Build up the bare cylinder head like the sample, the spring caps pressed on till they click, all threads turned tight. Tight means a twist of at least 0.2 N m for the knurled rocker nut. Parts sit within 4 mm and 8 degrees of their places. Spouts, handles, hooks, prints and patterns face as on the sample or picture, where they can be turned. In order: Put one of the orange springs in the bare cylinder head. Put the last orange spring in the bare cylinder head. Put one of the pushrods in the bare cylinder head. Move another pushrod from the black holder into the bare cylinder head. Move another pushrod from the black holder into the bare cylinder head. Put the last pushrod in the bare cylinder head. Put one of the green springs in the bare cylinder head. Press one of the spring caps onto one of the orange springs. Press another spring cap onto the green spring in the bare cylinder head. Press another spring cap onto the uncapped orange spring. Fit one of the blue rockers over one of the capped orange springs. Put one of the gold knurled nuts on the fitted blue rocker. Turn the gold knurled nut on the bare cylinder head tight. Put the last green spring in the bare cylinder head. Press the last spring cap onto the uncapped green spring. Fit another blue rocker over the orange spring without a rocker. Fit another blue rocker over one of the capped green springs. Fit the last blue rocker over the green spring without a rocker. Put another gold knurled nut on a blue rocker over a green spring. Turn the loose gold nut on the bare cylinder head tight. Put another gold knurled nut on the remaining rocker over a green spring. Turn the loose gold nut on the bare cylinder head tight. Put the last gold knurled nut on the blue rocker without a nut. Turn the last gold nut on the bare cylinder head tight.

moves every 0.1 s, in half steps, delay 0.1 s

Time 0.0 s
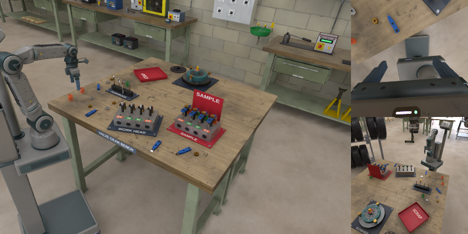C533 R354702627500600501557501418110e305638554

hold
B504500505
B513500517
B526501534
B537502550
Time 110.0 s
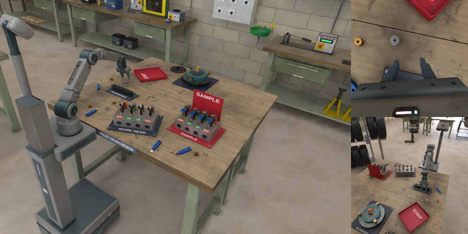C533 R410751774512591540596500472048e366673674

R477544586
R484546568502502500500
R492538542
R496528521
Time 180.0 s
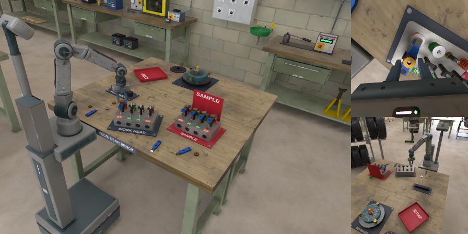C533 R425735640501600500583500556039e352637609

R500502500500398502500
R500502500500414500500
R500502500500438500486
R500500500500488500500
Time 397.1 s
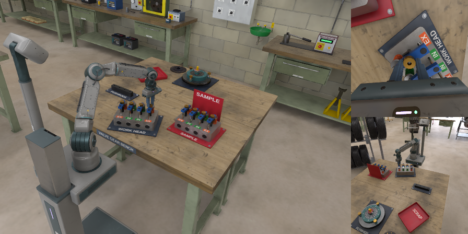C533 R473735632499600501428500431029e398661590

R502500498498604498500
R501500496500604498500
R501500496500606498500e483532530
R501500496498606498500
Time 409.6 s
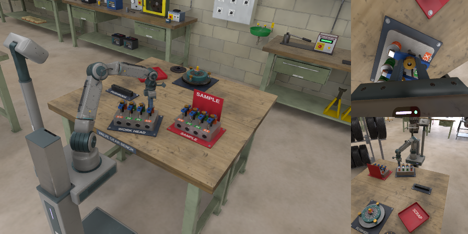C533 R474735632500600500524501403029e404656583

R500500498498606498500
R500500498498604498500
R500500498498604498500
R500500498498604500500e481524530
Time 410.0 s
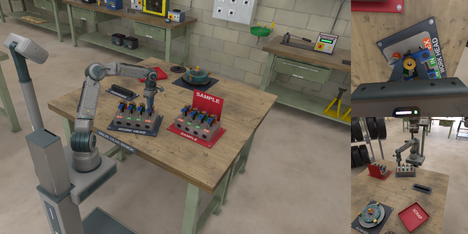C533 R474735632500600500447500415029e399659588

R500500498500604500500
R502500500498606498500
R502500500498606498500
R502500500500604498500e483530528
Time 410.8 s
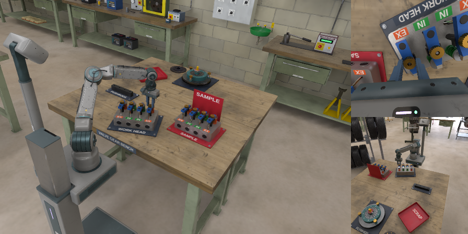C533 R473735632499600500416499554029e392671599

R502498500500566498500
R502498500500536498500
R502498500500512498500
hold
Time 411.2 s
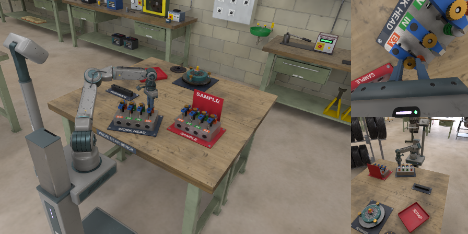C533 R473735632499600501444499583029e391675603

hold
R502498500500474498510
R502498500500446498500
R500498498498420500500e507480484
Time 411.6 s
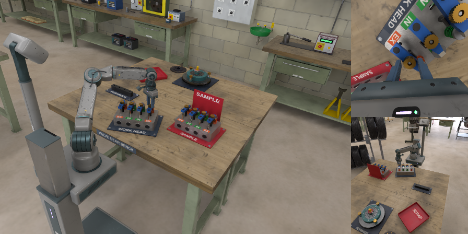C533 R474735632500600501429500571039e391673601

R500498498498404500500
R500498500500396500500
R500498500500396502500e514470475
R500498498500396502500
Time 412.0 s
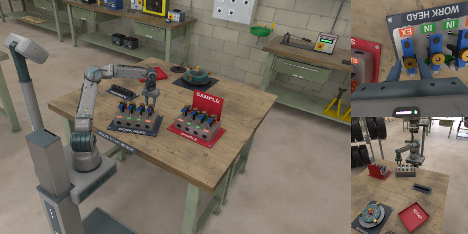C533 R474735632500600500401500512039e393669597

R500500500500396502500
R500500500500396502500e516476475
R500498500500394500500
R500500500500394500500
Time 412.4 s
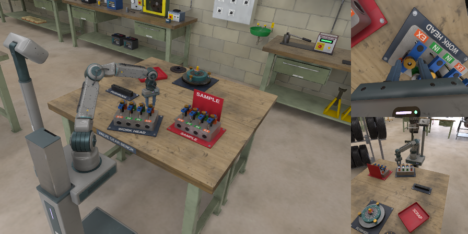C533 R474735632500600500421500438039e397663592

R500500498500396502500
R500500500500396502500e518484478
R500500500500396502500
R500500500500396502500
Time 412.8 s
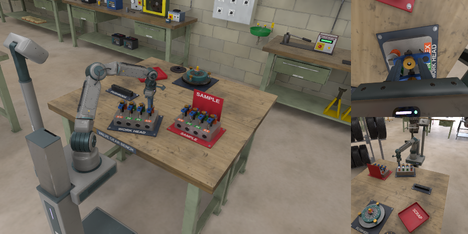C533 R474735632500600500489500401039e401658586

R502498500500396500500
R500498500500396500500e515488481
R498500500500394502500
R500502500500394502500
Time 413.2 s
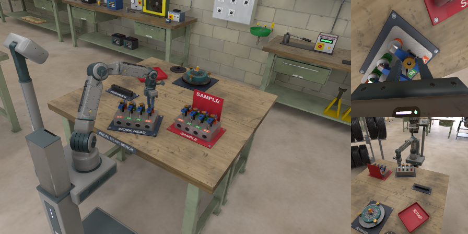C533 R473735632500600500563499422039e405655581

R502500500500396502500
R500500500500396502500
R500500500500396500500e514492485
R500500500500396500500
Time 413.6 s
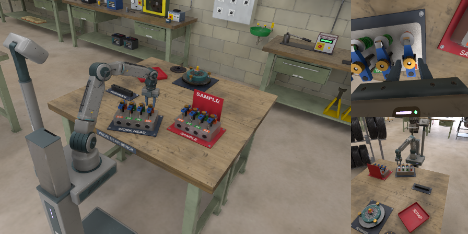C533 R474735632500600500600500491039e410653577

R498500500500396502500
R500500500500396502500
R502502500500394502500
R500502500500394500500e512498488
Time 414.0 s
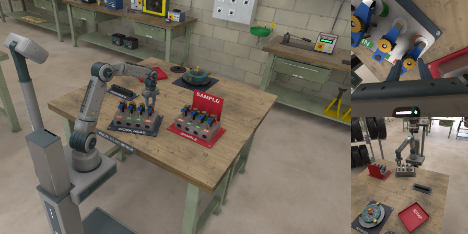C533 R474735632500600500577500564039e413651573

R500502500502398500500
R500502500500414502500
R500500498500440502487
R500502500500490500500
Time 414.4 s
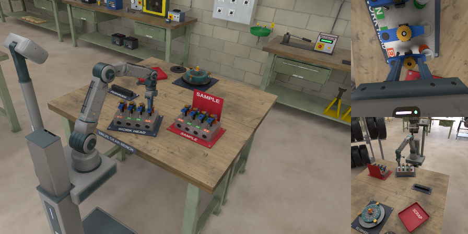C533 R474735632500600500518500598036e416651570

R498500500500540500500
R500500500500576500500
R500500500500596498497e481502516
R500500500500604498500
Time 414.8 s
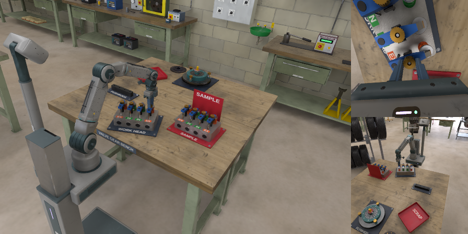C533 R474735632500600500550500587029e416651571

R500500500500606498500
R500500500500606498500
R500500500500604498500
R500500500500604498500e479508520
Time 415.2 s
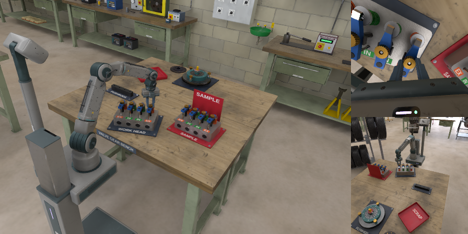C533 R474735632500600500597500525029e412652574

R500500500500604498500
R500500500500604498500
R502500500502606498500
R502500500500606498500e478512523
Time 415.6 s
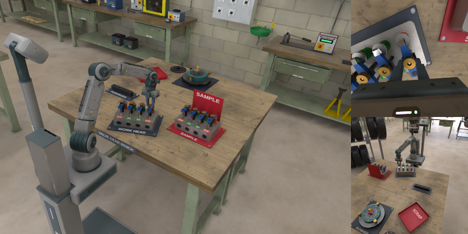C533 R473735632500600500586500449029e408653578

R502500500500604498500
R502500500500604498500
R502500500500606498500
R502500500498606498500e479518526
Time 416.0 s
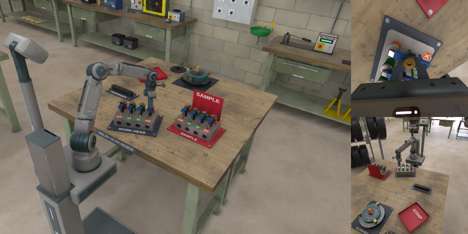C533 R473735632499600500523500403029e404656583

R502500500498604498500
R502500500498604498500
R502500498500604498500
R502500498498604498500e477526529
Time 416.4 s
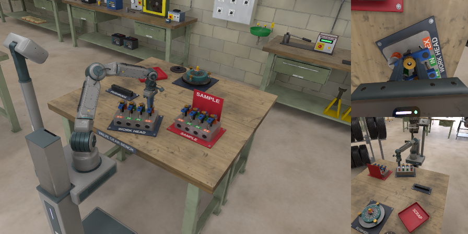C533 R473736632499600500447500415029e400660588

R502500498498606498500
R502500498498606498500
R502500498500604498500
R502500498500604498500e481530528
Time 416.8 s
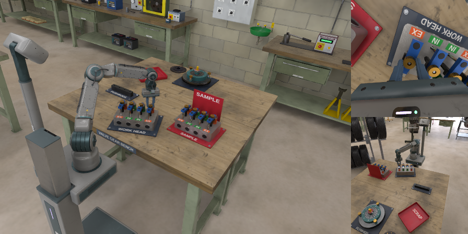C533 R473736632499600501401500488029e395666595

R502500498498606498500
R502500498498606498500
R502500498500602498500
R502500498500586498500
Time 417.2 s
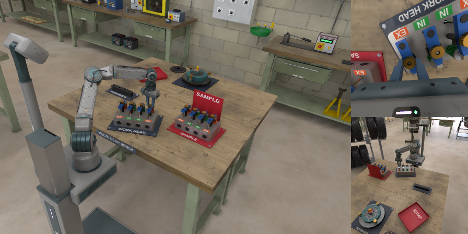C533 R474736632500600501416499554028e392671599

R502498498498564498500e491524518
R500498498498536498500
R500498498500512500500
hold
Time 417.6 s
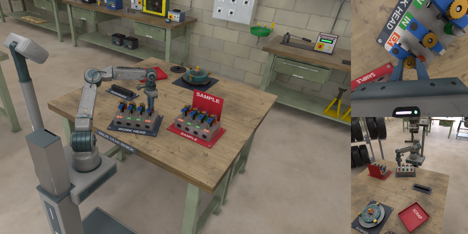C533 R474736632500600500444500583028e391676603

hold
R500498498500474500511
R500498498500446500500
R500498498500422500500
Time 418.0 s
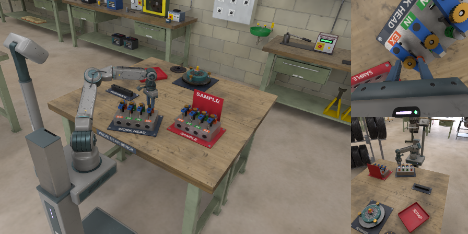C533 R474736632500600500434500575039e391675602

R500498500500404500500e510474480
R500498500500396500500
R500498500500396500500
R500498500500396502500
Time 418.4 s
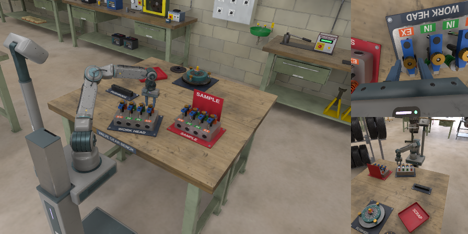C533 R473735632500600500401500513039e393669598

R500498500500396502500e516476477
R500500500500396500500
R500500500500394500500
R500500500500394502500
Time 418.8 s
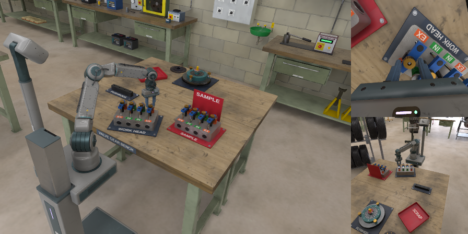C533 R473735632500600500421500438039e396663592

R502500500500396502500e518482478
R500502500500396500500
R498502500500396500500
R500500498500396502500
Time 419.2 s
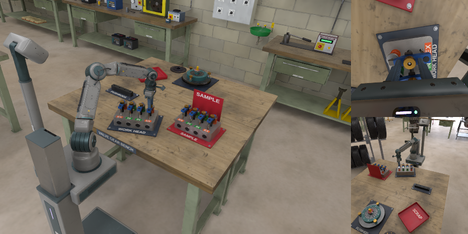C533 R473735632500600500489500401039e401658587

R502500498500398502500
R500502500500414500500
R500502500500440500486e507496495
R500502500500490500500
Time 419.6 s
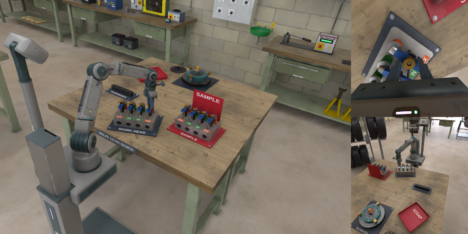C533 R474736632500600500554500416039e405655581

R500500502500538500500
R502500500498574500500
R502500500500592498500
R502500500500598498500
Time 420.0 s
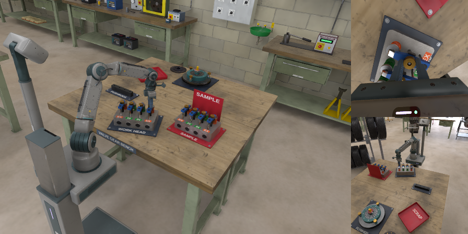C533 R473736632499600500524500403028e404656583

R502500500498600498500e479520526
R502500498498600498500
R502500498500600498500
R502500498500600498500e479524528
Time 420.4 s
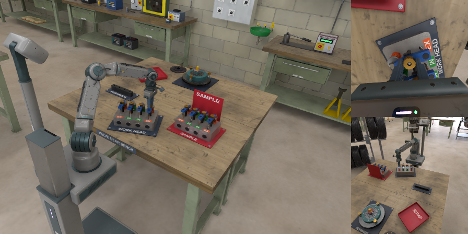C533 R473736632499600500451500413028e400659588

R502500498498596498500
R502500498498582498500
R502500498500568498500
R502500498500560498500
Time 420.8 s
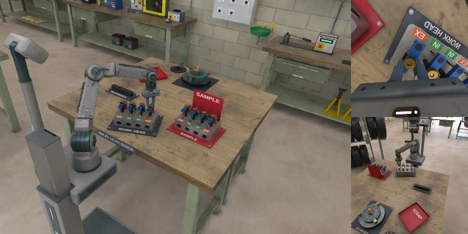C533 R473736632499600500408500461028e396664593

R502500498498560498500
R502500498498560498500
R502500498500558498500
R502500498500558500500e489520518
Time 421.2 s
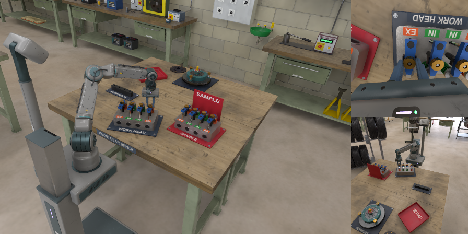C533 R473736632500600500400500506028e394667596

R502500498500556498500
R502500498500534498500
hold
hold
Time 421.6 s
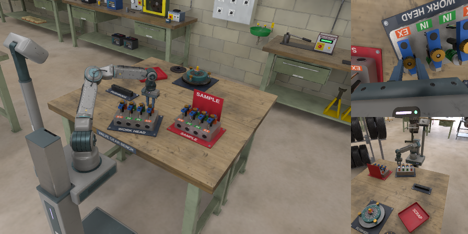C533 R473736632500600501407499537028e392670599

R502498498500474500511
R502498498500446500500
R500498498500420500500
R498498500500404500500e512476477
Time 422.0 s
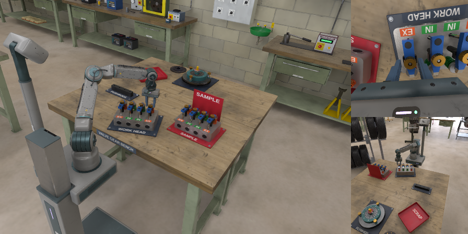C533 R474736632500600500400500502039e394667596

R500498500500396500500
R500498500500394500500
R500498500500394502500
R500498500500396502500e518480478
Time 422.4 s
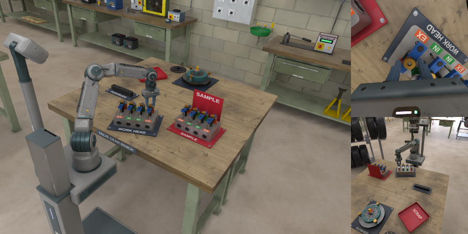C533 R474735632500600500429500430039e398661590

R500498500500396500500
R500500500500394500500
R500500500500394502500
R502500500500396502500
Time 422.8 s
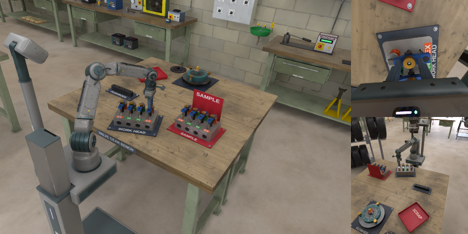C533 R473735632500600500491500400039e401658586

R500500500500396500500e517488481
R500500500500394500500
R500500500500394502500
R502500498500396502500
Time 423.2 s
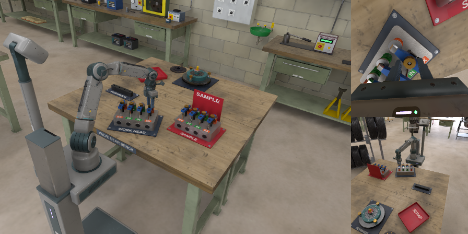C533 R474735632500600500565500424039e405655581

R500500500500396500500
R498502500500394500500e514494487
R500502500500394502500
R500502500500398502500
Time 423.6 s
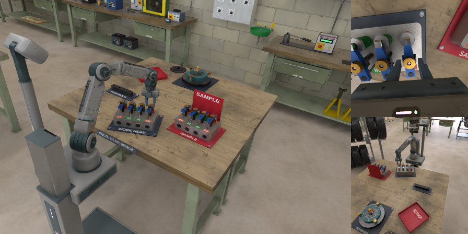C533 R473735632500600500600500493039e409653577

R502502500500414500500
R500502500500440500486
R498500500500490500500
R500500500500540500500
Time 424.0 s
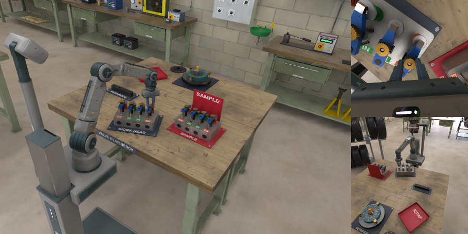C533 R474736632500600500589500545029e413652574

R500500500500576498500
R500500500500596498500e479508520
R502500500500602498500
R500500500500460500500
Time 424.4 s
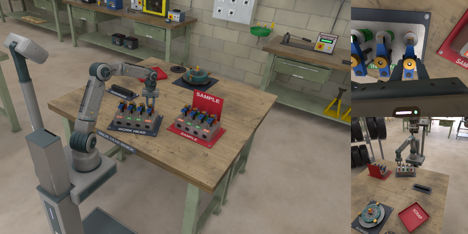C533 R474736632500600500599500488029e410653576

hold
hold
hold
hold
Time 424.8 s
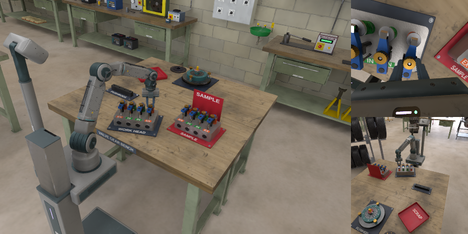C533 R474736632500600500599500514029e411652576

R500500500500502500490
R500500500500506500500
R500500500500514500500
R500500500500520500500
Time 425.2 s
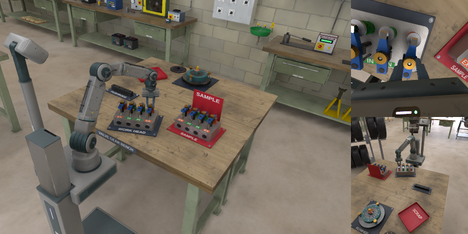C533 R474736632500600500599500513029e411652576

R500500500500516500500
hold
hold
R500500500500506500511
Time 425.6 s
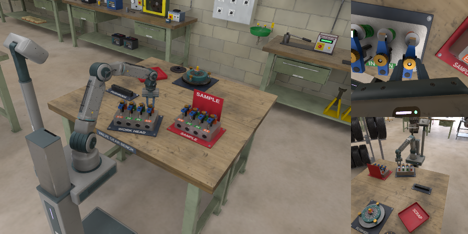C533 R474736632500600500600500507029e411652576

hold
hold
hold
R500496500
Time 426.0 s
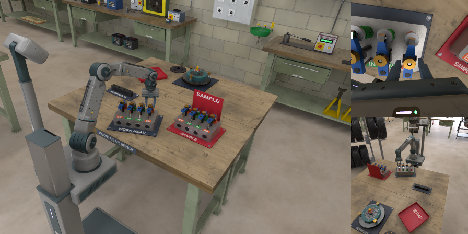C533 R474736632500600500600500505040e411652576

R500482500
R496466499
R483452495500504500500
R464444491500508500540
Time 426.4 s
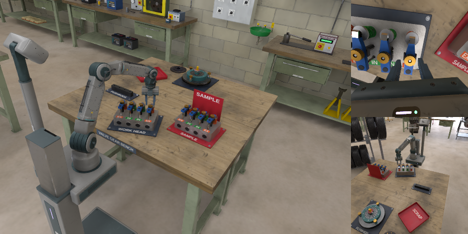C533 R473731632500600500600500504040e410652575

R438440485500512500500
R419442481500516500500
R415452479500518500500
R423464482500516500500
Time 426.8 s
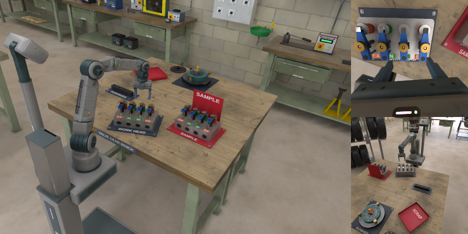C533 R458718628500600500600500493080e403645565

R442480486498512500500
R464494493498508500500
R483500497
hold
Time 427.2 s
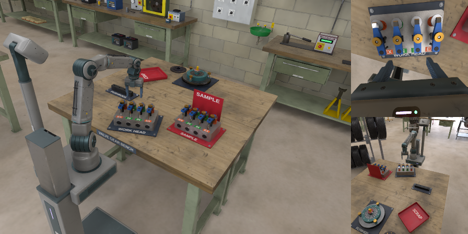C533 R447715626501600500599499485080e397641556

hold
hold
hold
hold
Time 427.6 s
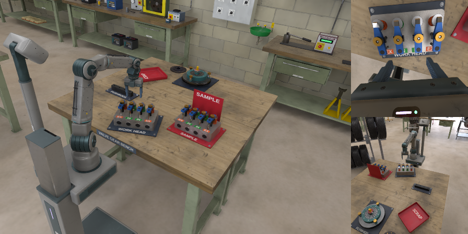C533 R447715626500600500599500485080e397641555

hold
hold
hold
hold
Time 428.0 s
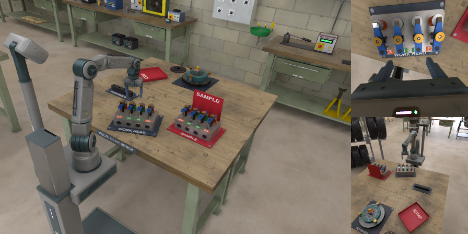C533 R447715626500600500599500485080e397641555

done
